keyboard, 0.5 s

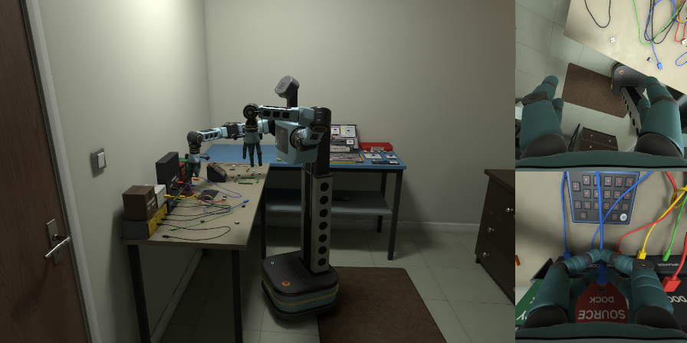R -376 675 1988, -9 100 1, -12 0 -99, 0, tips 18 -5 128, 19 4 128, -19 14 130, -19 -12 131. L -32 469 1587, 0 100 0, -30 0 96, 112, tips 19 66 131, 19 -66 131, -19 -66 131, -19 66 131. Base. Camera 1600, 0 31 95, 100 1 0

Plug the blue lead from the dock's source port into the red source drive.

R> a8 f1 w1 e1 j1
